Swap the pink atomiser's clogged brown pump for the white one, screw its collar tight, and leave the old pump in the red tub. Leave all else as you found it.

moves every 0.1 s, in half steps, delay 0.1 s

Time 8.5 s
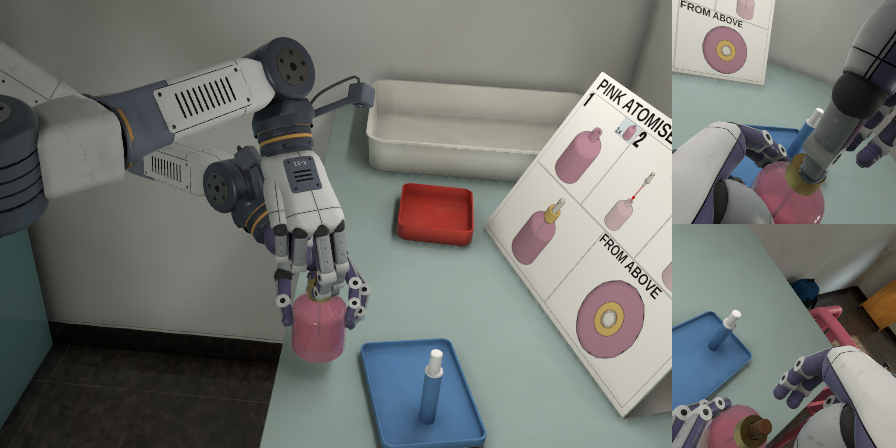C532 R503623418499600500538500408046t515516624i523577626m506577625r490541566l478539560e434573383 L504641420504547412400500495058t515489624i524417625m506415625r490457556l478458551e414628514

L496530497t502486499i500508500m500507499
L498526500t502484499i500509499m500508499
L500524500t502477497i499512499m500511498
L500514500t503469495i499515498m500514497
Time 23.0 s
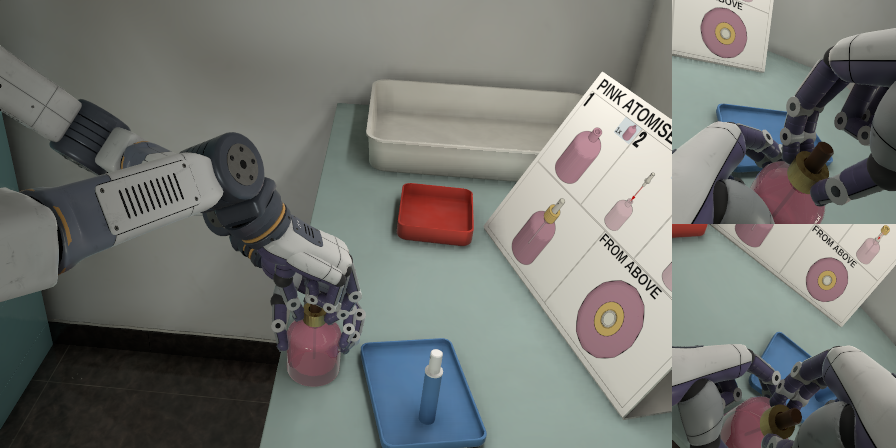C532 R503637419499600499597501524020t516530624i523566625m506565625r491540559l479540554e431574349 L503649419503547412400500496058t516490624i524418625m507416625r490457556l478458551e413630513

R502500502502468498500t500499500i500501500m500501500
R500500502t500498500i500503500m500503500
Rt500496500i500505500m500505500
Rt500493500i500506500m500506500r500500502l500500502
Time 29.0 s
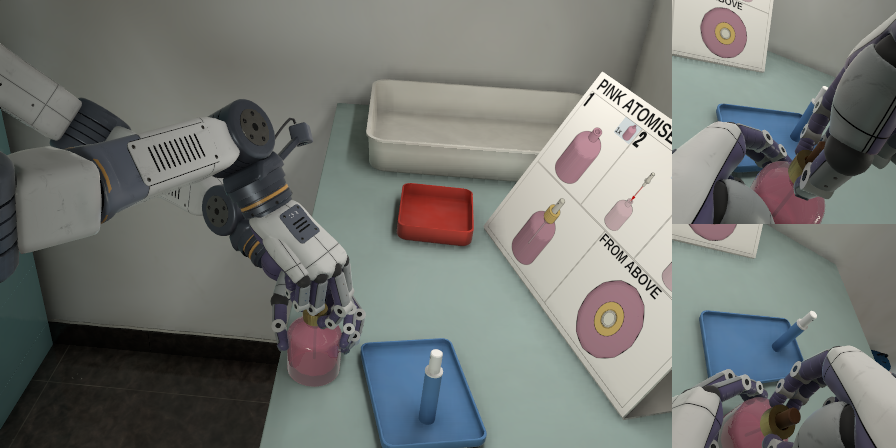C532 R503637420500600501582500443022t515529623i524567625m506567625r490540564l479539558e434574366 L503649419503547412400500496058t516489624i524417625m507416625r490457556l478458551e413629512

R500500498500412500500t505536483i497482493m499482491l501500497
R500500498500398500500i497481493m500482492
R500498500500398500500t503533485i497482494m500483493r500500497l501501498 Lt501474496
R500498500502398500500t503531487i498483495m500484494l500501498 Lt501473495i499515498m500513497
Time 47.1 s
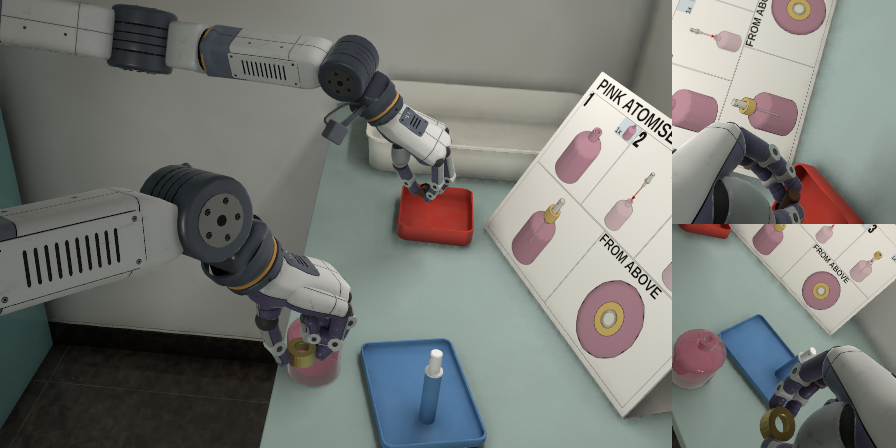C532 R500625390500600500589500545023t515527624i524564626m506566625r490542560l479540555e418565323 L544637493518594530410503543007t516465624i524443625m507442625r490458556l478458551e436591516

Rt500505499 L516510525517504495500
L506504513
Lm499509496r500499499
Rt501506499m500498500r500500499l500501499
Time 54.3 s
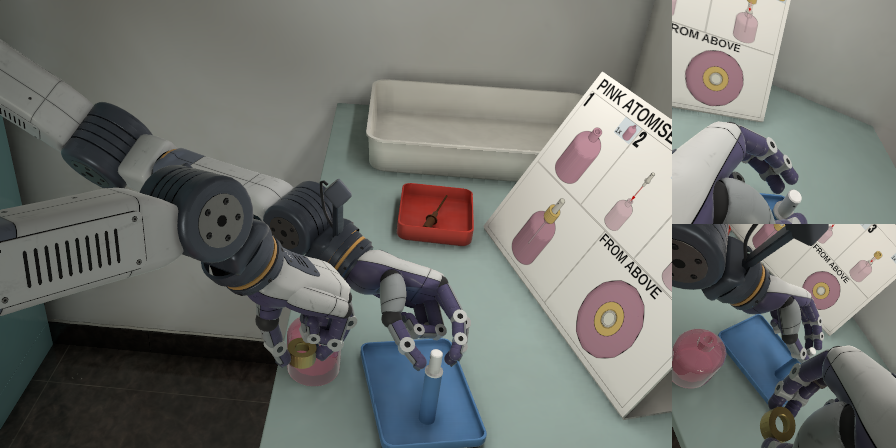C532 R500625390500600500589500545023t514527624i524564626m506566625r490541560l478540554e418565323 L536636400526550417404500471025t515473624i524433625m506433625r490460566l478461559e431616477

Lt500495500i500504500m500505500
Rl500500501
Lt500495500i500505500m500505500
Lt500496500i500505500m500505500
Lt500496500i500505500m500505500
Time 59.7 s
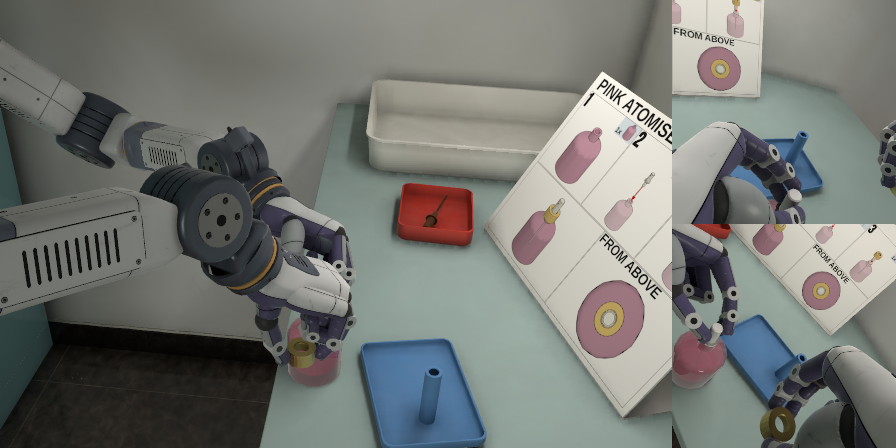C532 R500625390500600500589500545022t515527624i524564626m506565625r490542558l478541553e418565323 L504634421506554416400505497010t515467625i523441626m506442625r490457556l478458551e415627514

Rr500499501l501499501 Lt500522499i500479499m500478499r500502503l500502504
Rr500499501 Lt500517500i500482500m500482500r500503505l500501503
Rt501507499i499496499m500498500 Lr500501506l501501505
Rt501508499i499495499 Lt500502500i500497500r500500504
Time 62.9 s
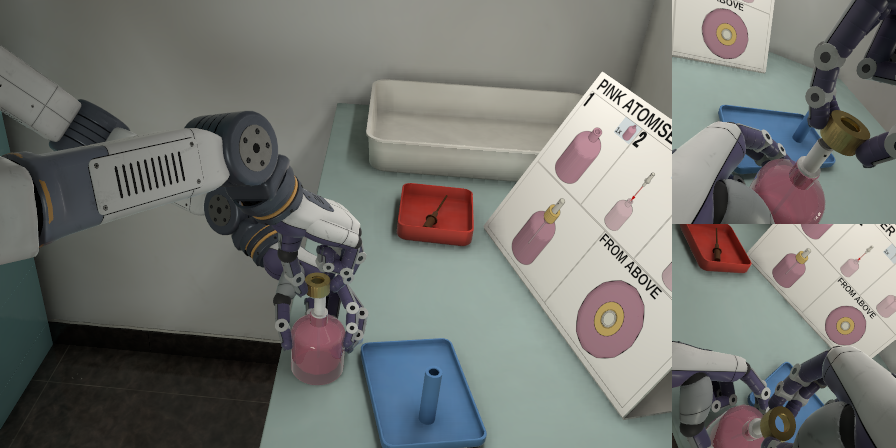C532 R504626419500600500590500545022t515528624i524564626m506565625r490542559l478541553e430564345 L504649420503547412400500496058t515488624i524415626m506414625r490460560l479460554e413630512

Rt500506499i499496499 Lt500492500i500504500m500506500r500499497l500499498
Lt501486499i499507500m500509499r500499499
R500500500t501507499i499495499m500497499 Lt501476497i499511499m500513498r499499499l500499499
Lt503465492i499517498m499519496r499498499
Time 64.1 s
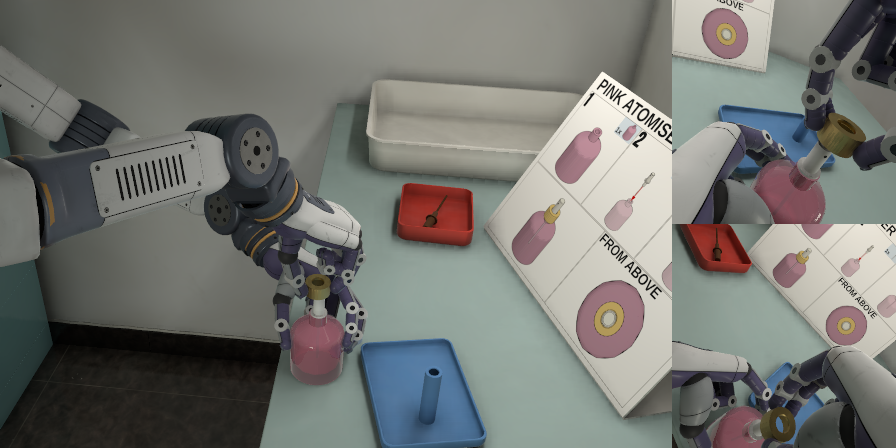C532 R504627420500600500589500545023t514527624i524564625m506566625r490541561l479540555e430564345 L504649420503547412400500496059t515489625i523416625m506415625r490457556l478458551e413630512

R502532502t501510498i499495499m500496499r499501499l500500499 Lt501483498i500508500m500509499
R500534500r500500497l500501498 Lt502474496i500512499m500514498
R500530500 Lt502466493i499516498m500518496
R500524500t501507499m500497499r500501497l500501498 Li499517498
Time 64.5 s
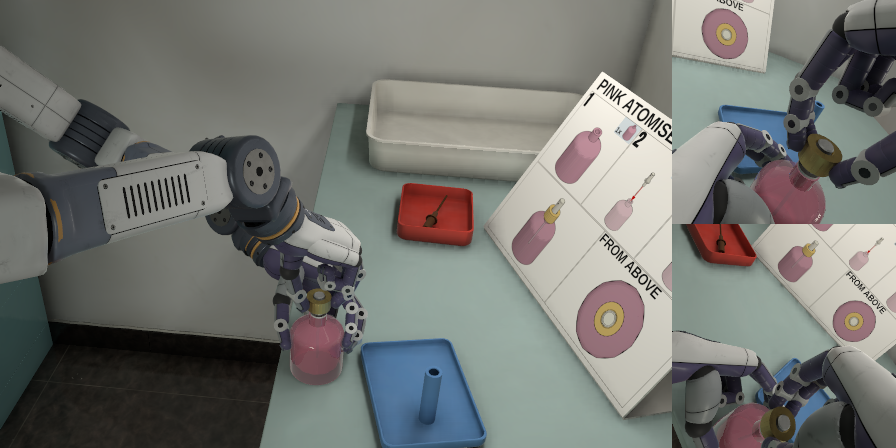C532 R504633420500600500590500545022t514528624i524564626m506565626r490541560l478541554e430568346 L504649420503547412400501496058t515489624i524416626m506415625r490457556l478458551e413630512

R500518500500504500500t501506499i499496499m500498499 Lt502468493i499516498
R500512500500532500500t501505499r500501500e503526509 Lt502471494i499514498m499516497
R500506500500566500500i499497499r500500501l501499501e505540519 Lt502474496i499513499m499514498
R500504500500592500500t500505499m500499500r500499502 Lt502477497i499511499m500513498
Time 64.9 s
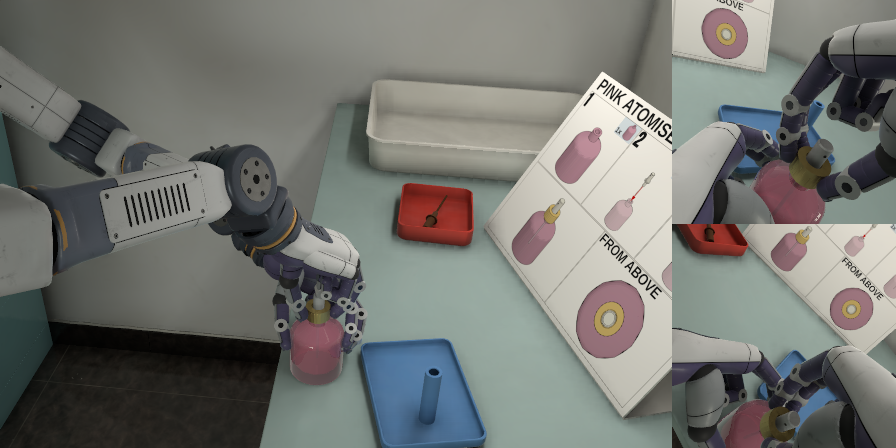C532 R504636420500600500595500532022t515527625i524564626m506565625r490542558l478541553e431571347 L504649420503547412400501496057t516488624i524416625m506415625r490457556l478458551e413630512

R502504498500606500500t501504499r500499502l501499502 Lt501481497i499509499m500511498
R502502500498614500500t501505498m500498499 Lt501484498i499508499m500510498
R502502498498620500500t501507499 Lt501486499i499507500m500509499
R500502498498616500500t502509498i500496499m500497499r500501499l500500499 Lt501484499i499508500m500510499
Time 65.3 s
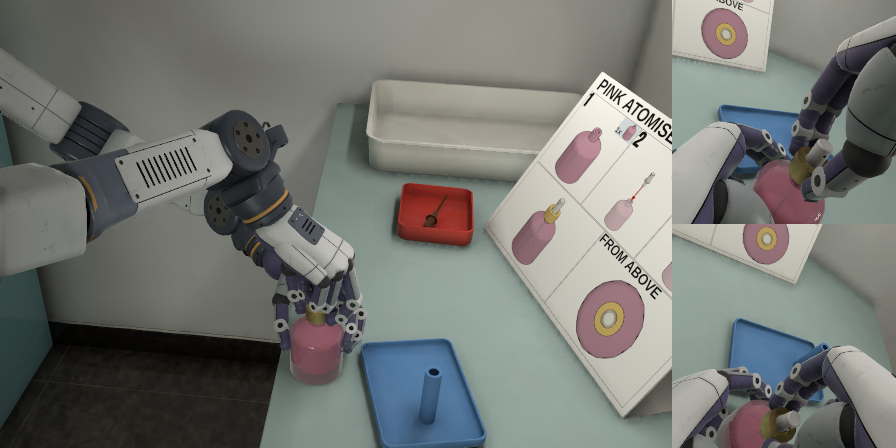C532 R504637420500600501592500460023t514527624i524564625m506565625r490541560l479540555e433574359 L504649420503547412400500497058t515489624i523416625m507415625r490457556l478458551e413631512

R500502498498608500500t502514497i499494499m500496499 Lt502479497i499510499m500512498
R500502500498596502500t502513497 Lt502474496i499513499m499514497
R500502500498564502500t501504499i499499499m500499499r500499500 Lt502470495i499515499m499516497
R500502500498524500500t500498500i500502500m500501500r500499501l500500501 Lt502471495i499514499
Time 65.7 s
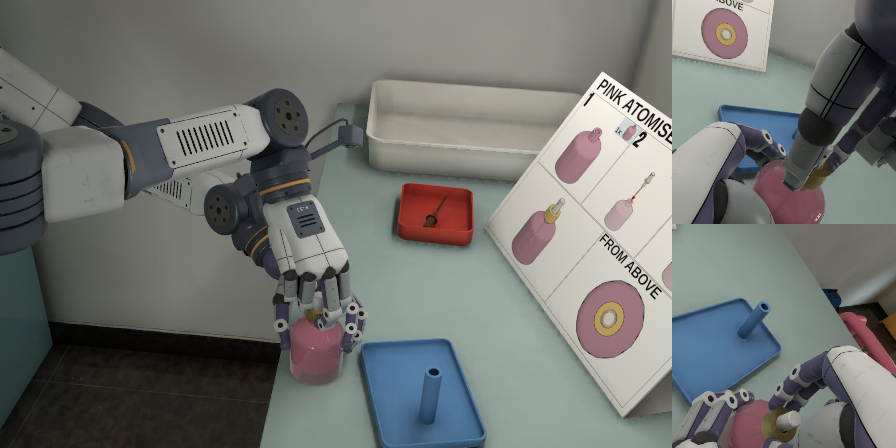C532 R505637420500600500544500410022t514528624i524563626m506565625r490542559l479540554e434577383 L504649420503547412400500497058t515488624i523416625m506415625r490457556l478458551e413631512

R500502498500470500500t500496500i500504500m500503500 Lt502472495m500515497
R501500496500430500500t500494500i500505500m500505500e511494406 Lt502474495i499513499
R499500496500404500500t501494500i500506500m500506500r500500502l500500502
R498500500500390500500m500504500r500499504 Lt502475496i499512499m500513498
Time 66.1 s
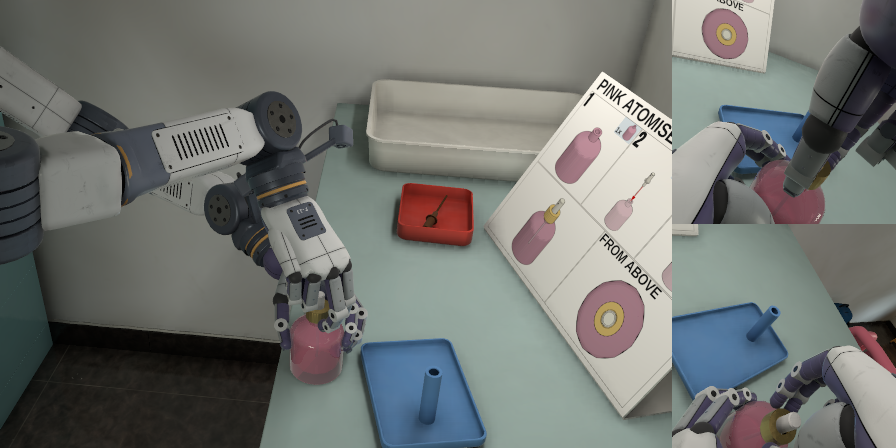C532 R505637420500600500565500424031t514523624i524568625m506569625r490541560l478540555e434577379 L504649420503547412400500496058t515488624i523416625m506415625r490457556l478458551e413630512

R498500502500382500500t501500500r500499505 Lt502477497i500511499
R498498502502380500500r500499503l500500502 Lt502479497i500510499m500512498
R498498500502384500500t501506500i500495500m500495500r500500502l501499503 Lt502480497
R498498500502394500500 Lt501481498i499509500m499511499
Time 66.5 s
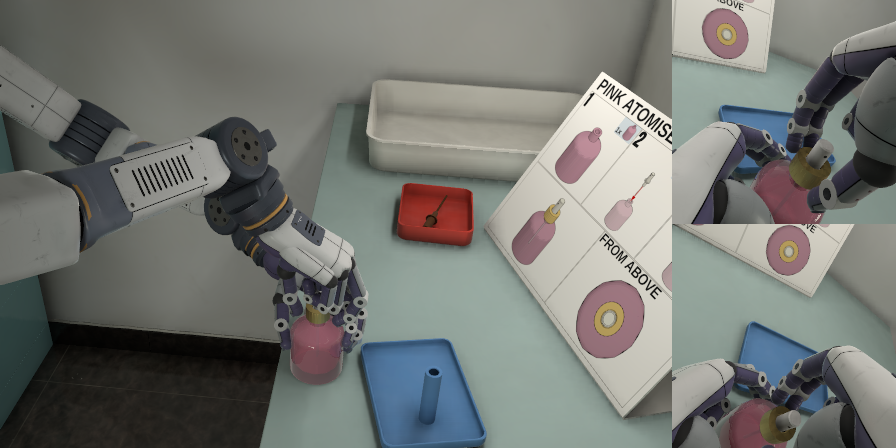C532 R504637420500600499600500494035t515521624i524571625m506572625r491540565l478540557e433574356 L504649420503547412400500496058t516489624i524416625m507415625r490457556l478458551e413630512

R500496500502406498500t500505500i500495500e488478455 Lt501482498
R502496500502442498500t500504500i500497500m500496500l500500501
R502496498502486498500t500504499i500497499m500498499 Lt502478497i499510499m500512498
R500500502502534500500t502517495i499491497m500493497r499501498l500500498e503518509 Lt502474496i499512499m500514497
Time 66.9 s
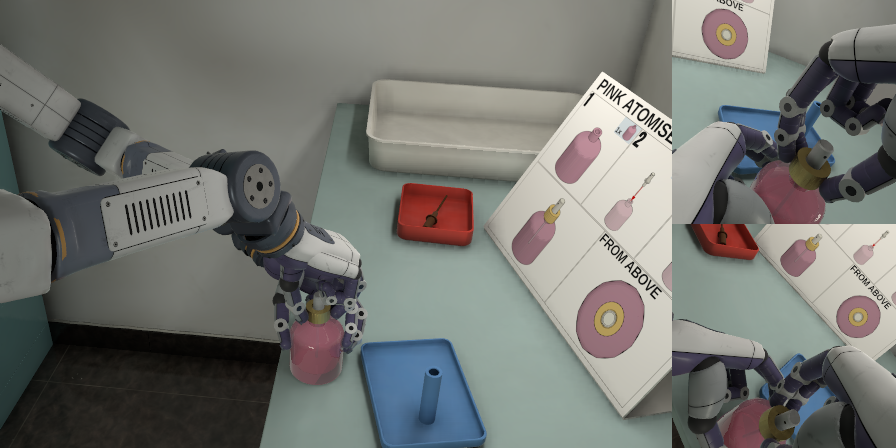C532 R504637420500600500589500545025t515527624i524566626m506566625r491540566l479539559e430571346 L504649420503547412400501496058t515489624i523416626m506415626r490457556l478458551e413630512

R500500500500570500500t502524491i498488496m500490495r500500497e508522526 Lt502473496
R502500502500594500500
R502500500500608500500t503525491i498487496m499489496r500500497l501501497 Lt502475496
R502498500498616500500t504528489i498485495m499488495r500500497 Lt502476496m500513497
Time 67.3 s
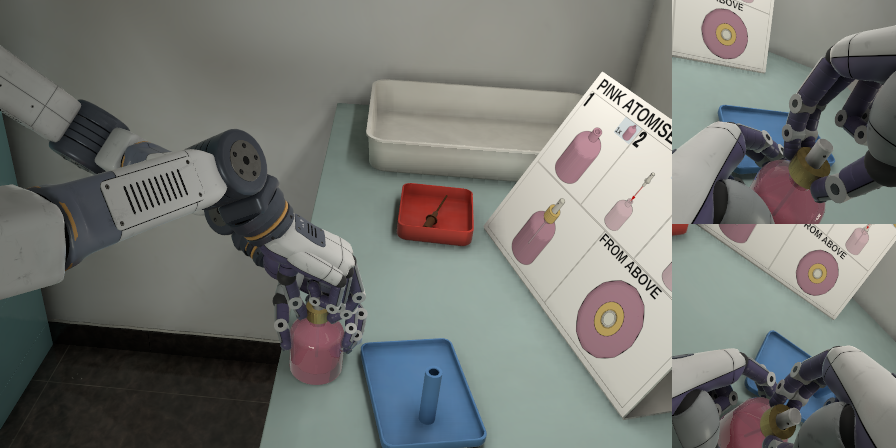C532 R504637420500600501600500497020t514530623i524565625m506565624r490540563l479539557e431574351 L504649420503547412400501496058t516488624i523416626m506415625r490457556l478458551e413630512

R502498500498618500500i498484495m499487495
R502498500498616500500t504527490i498486496m500489496r500500497l500500498e507520621
R502498500498608500500t504523492i498488497m500491497l500500498
R500500500498594500500t503516495i498493498m500494498 Lt500477497i499512499
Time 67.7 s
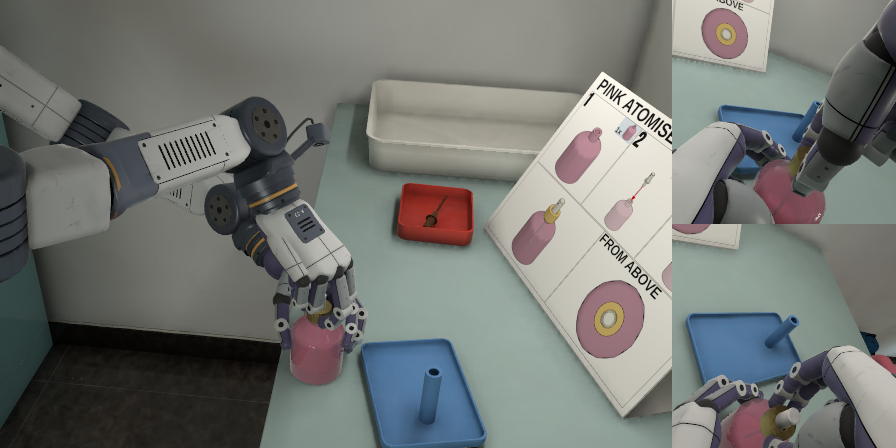C532 R504637420500600501568501427020t514529624i524564625m506564624r490540560l479540554e434576371 L504649420503547412400500497058t517488624i523416626m507415625r490457556l478458551e413630512

R500500500498560500500t501505499i499498499m500498499r500500501l500500501 Lt500478497
R500500500498518500500t500499500i500501500m500501500 Li500511499
R500500498498466500500t500497500i501503500m500503500 Lt501478497m499513498
R501498496500428500500t500495500i501505500m500505500r500500501e511496404
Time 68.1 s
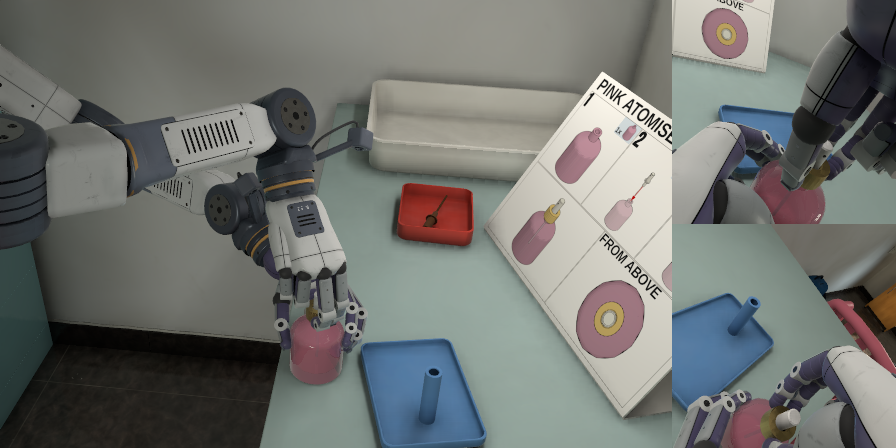C532 R504637420500600500542500409023t514527624i524566625m506565624r491540560l479540554e433578387 L504649420503547412400500497058t516489624i523416626m507415625r490457556l478458551e413630512

R501498496500404500500t501495500i500505500m500507500r500500502l500500502
R500500498500390500500t501495500m500504501r500501503
R498500500500380500500t501498500i499502500m501502501r499501503 Lt501479497i499510499m500512498
R498500502502380502500t500501500i499499500r499500504l501499504
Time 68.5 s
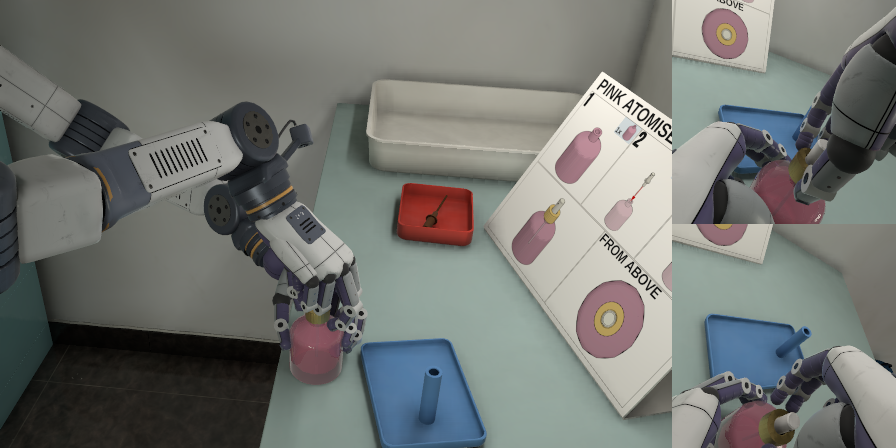C532 R505637420500600499590499456035t515521624i524571625m506572625r491540562l478540556e434576366 L504649420503547412400501496058t516489624i524417625m506415625r490457556l478458551e413630512

R498500500502384502500t500505500i500496500m501496500
R500500500502392500500m500495500e483494434
R500498500502408498500i500496500m500495500r500500501e491478460
R502496500502448498500t500503500i500497500m500496500 Lt501478497
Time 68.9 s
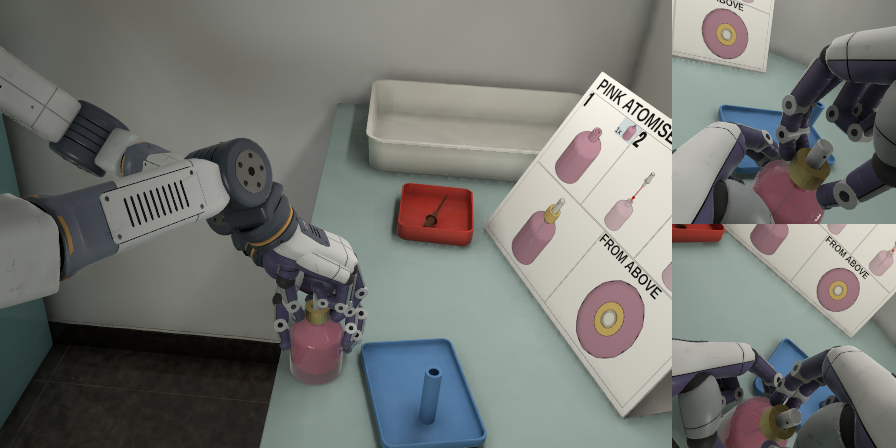C532 R504637420499600499595501532027t515525624i524567625m506568625r490540566l479539560e431575349 L504649420503547412400501496058t516489624i523416625m507415625r490457556l478458551e413630512

R502496500502494498500
R498502502502544500500t500499500i500499500m500499500e502520511
R500500502500578500500t501515496i499492498m499493497r500500498l500500498e507524530
R500502500500602500500t503525492i498487496m499488495r500500497l500500497
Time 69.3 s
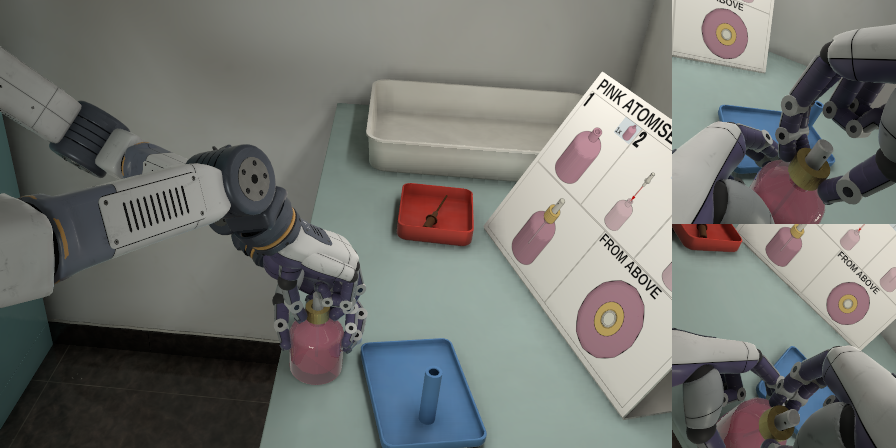C532 R504637420500600500596500527025t515526624i524566625m507566625r490540566l479539560e430573347 L504649420503547412400500497058t515489624i523416625m507415625r490457556l478458551e413631512

R502500500500612500500t504531488i497484494m499485493l501500497
R502500500498618500500t505531488m500485494r500500497l501501497
R502500502498618500500i497484495r500500497
R502498500498612500500t504528489i498485495m500488495l500500498
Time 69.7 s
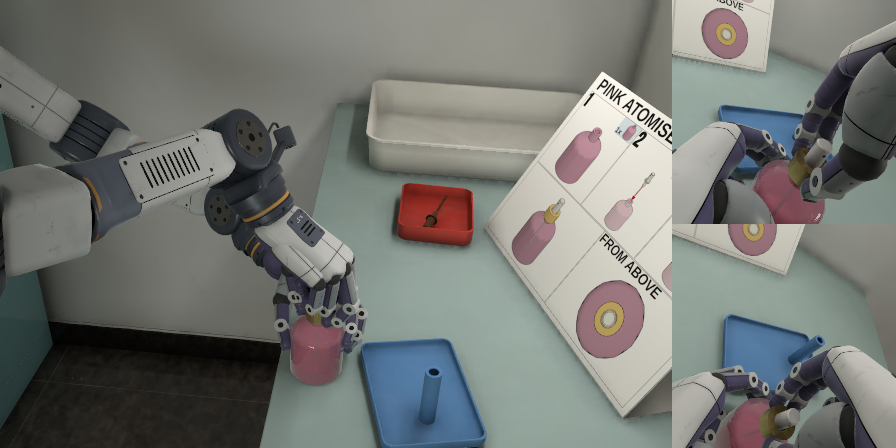C532 R504637420500600501588501453020t514528624i523564625m506563624r490540563l479540556e434576361 L504649420503547412400500496058t516489624i523416625m507415625r490457556l478458551e413630512

R502498500498606500500t504525491i498488496m499489496r500500497l500500498 Lt502477497m500513498
R500500500498586500500t502514496i499493498m500494498r500500499l500500499 Li499512499
R498500500498550500500t501501500i500499500m500499500r500500501l500500501 Lt501476496m500514497
Rt501498500i500502500m501502500
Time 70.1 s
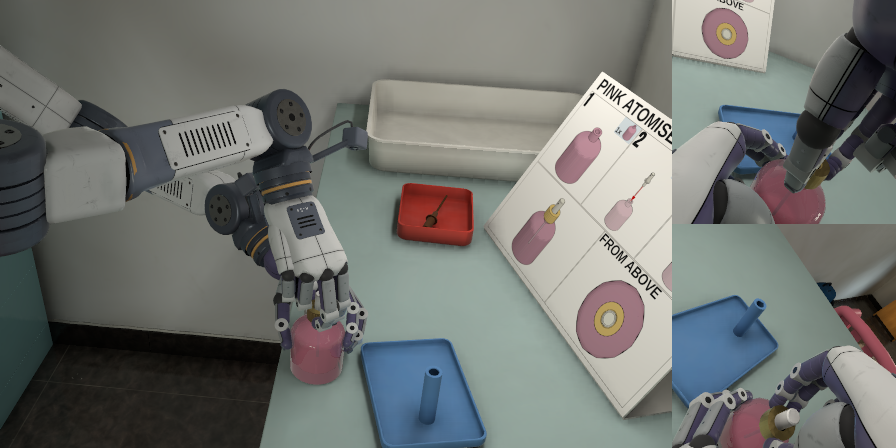C532 R504637420500600501541500409021t513528624i524564625m506563625r490540560l479540554e434578384 L504649420503547412400500497058t516488624i523416625m507415625r490457556l478458551e413630512

Rt501497500i500504500m500504500
Rt501495500i499507500m500507500r500500501l501500501
Rt501496500i500506500m500507500r500500502l500500502
Rt501497500i500503500m500504500 Lt501477497m499513498
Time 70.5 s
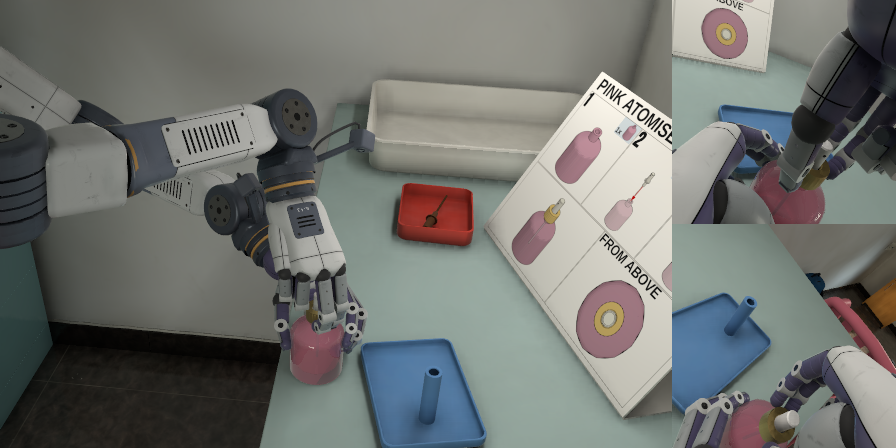C532 R504637420500600500538500407031t514523624i523570625m506569625r490540562l479540556e433578388 L504649420503547412400500497058t516488624i523416625m507415625r490457556l478458551e413630512

R500500502500496500500t501499500r500500502l500500502 Lt501478497i499511500
R502500500500468500500r500500502l500500502
R500500500500432500500r500500502e512496413 Lt501479498i499510500m500512498
R498500498500406500500t500501500 Lt501478497
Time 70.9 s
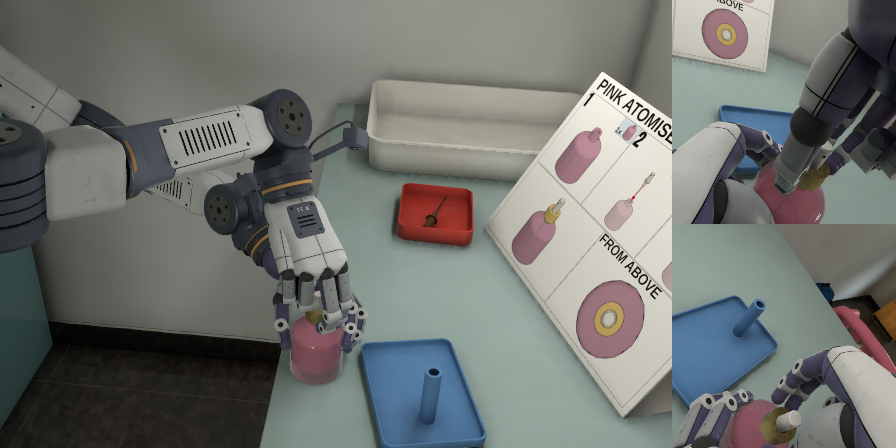C532 R505637420500600500551500414035t515521624i524571625m506572625r490540565l478540558e433578385 L504649420503547412400501497058t515489624i523416626m506415625r490457556l478458551e413630512

R498500500502392500500 Lt502475496i499512499m500514497
R498500500502384502500 Lt502471495i499513499m500515497
R498500500500380502500 Lt502470494i499514498m500516496
R498500500500384500500t500504500i500496500m500496500
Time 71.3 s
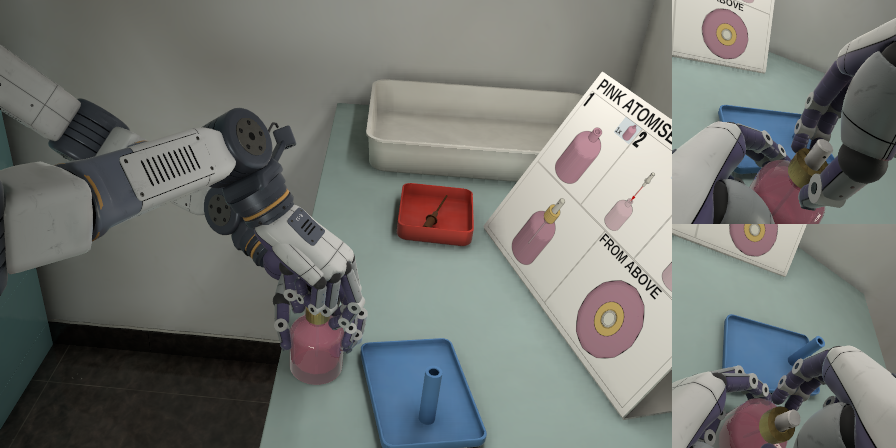C532 R504637420499600500596501472034t515522624i524571625m506572625r490540566l478540559e434576362 L504649420503547412400500496058t515488624i523416626m507415625r490457556l478458551e412630512

R500498500502390498500 Lt502472495m499516497
R500498500504402499500i500496500m500496500e485482449 Lt502474495i499513499m499515497
R502498500502440498500t500503500i500496500m500496500 Lt502476496i500511499m499513497e500504500
R504498501502484498500i500501500m500501500 Lt502478497i500510500m500512498
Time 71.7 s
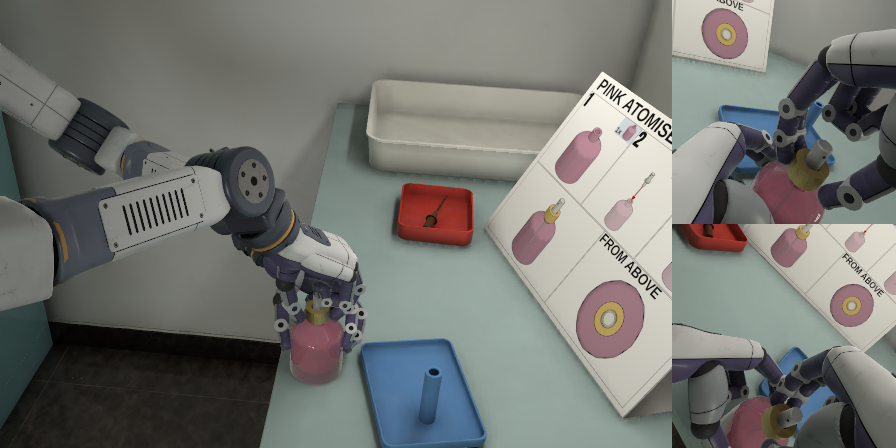C532 R504637420500600499591500542027t515526624i524568625m506568625r490540566l478540559e430574347 L504649420503547412400500497058t515489624i523417625m506415625r490457556l478458551e412629512

R500502502502536502500t500503500i500501500m500501500e502516511 Lt501480497i500509499m500511498
R500498500500574502500t501513497i499493498m500493498r500500499e507514528 Lt501482498i499508500
R500500502500598500500t503529489i498484495m499484494r500500497l501500498 Lm500510498
R502500502500610498500t505539481i497477492m499479491
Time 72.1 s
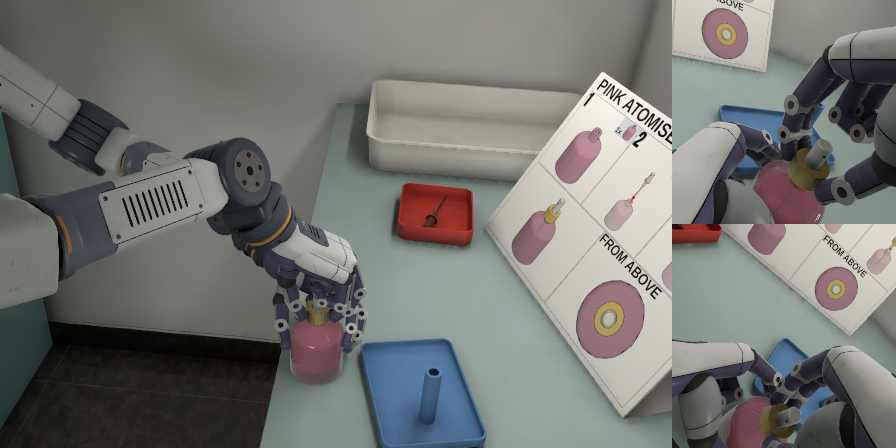C532 R504637420499600500599501514022t515529624i524567625m506566625r490540565l478540559e431575348 L504649420503547412400501496058t516489624i523416625m507415625r490457556l478458551e412630512

R504500501498616498500t505536483i497480493m499482492r500500497l501501497 Lt501480497i499510499m500511498
R502500500498620500500t505534485r500500497 Lt501476497i499512499m500514498
R502500500498616500500t505530487i497484495m500485494l501500498 Lt501473496i499513499
R502500500498608500500t504524491i498487496m500488496r500500497l500500498 Li499514499m499515497
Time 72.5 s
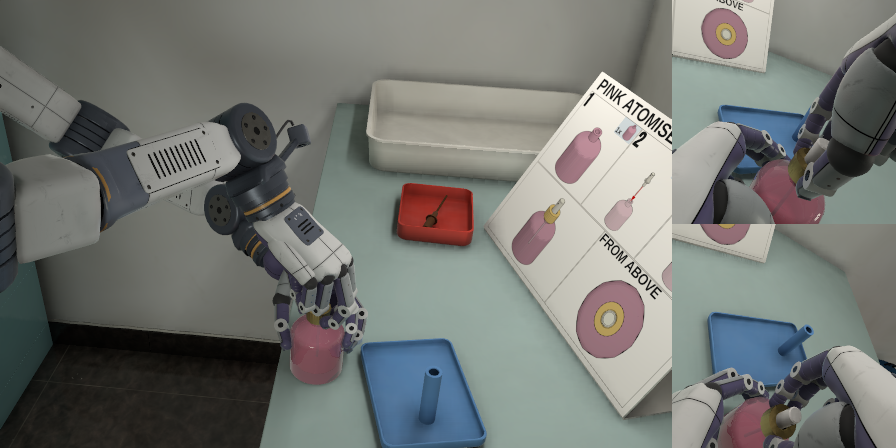C532 R504637420500600501579501439019t514530624i524565625m506564624r490540561l479540556e434576365 L504649420503547412400500497058t516488624i523416625m507415625r490457556l478458551e413630512

R500500498498590500500t503515496i499492498m500493498r500500499 Li499513499
R498500498498558500500t501504499i500498499m499498499r500500501l500500501 Lt501475496
R500500498498514500500t500499500i500502500m500501500
R500500498500462500500t500498500i500504500m500504500
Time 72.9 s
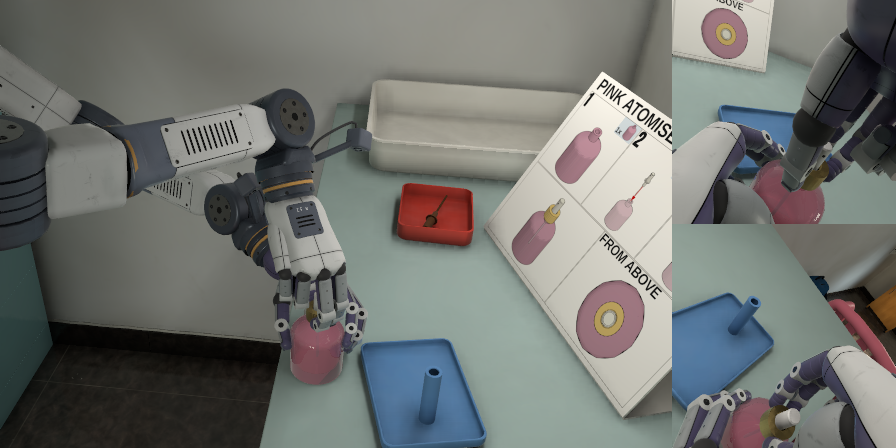C532 R504637420500600500539500408022t514528624i524565625m506565625r490540561l479540555e433578386 L504649420503547412400500497058t515488624i523416626m506415625r490457556l478458551e413630512

R500500498500426500500t500494500i500506500m500506500r500500501e509496404
R498500498500402500500t501494500m500507500r500500502l500500502
R498500500500388500500t501495500i500502500m500504500r500500503l500499502 Lt501476496m500514497
R498500500500380500500t501498500r500501503l500499503
